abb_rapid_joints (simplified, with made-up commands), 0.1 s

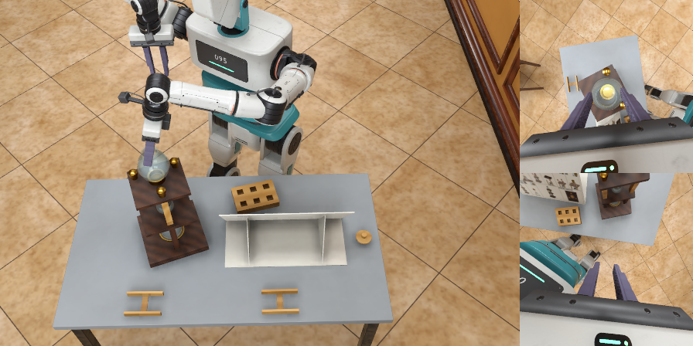R joints 145 39 -99 113 -41 98 40, 291 -140 505, 0 0 -100, 56 -83 0, 32. L joints 112 15 -85 68 -74 93 -1, 546 24 463, 15 -21 -97, -83 -56 0, 66. Torso joints 398. Base. Camera 1207 873 1655, -51 -35 -79, -55 84 -2
T_ROB_R: MoveAbsJ [145.3,38.9,-99.3,113.2,-40.6,97.6,40.0], v10, fine, tool0;
T_ROB_R: g_MoveTo 32.2;
T_ROB_L: MoveAbsJ [111.6,15.2,-84.7,67.6,-74.3,92.6,-0.5], v10, fine, tool0;
T_ROB_L: g_MoveTo 66.3;
Set_torso [398.3];
Set_base [0.0,0.0,0.0];

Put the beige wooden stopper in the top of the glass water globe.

T_ROB_L: MoveAbsJ [111.9,15.0,-84.6,67.0,-74.2,93.0,-0.7], v30, fine, tool0;
Set_base [0.0,-0.1,0.0];
